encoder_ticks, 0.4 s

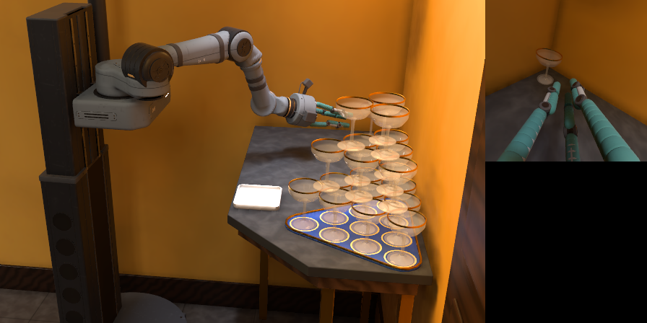R joints 43 -94 81 76 45 -62 126, 685 349 105, 85 45 -28, 45 -33 83, 25. Torso joints 818. Base. Camera 672 -1604 801, -15 90 -40, 99 17 1
2533,980,2967,2914,2563,1343,3477,25,818,0,0,2048

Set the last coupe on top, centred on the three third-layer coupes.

2397,1097,3045,2782,2533,1405,3437,25,818,0,0,2048
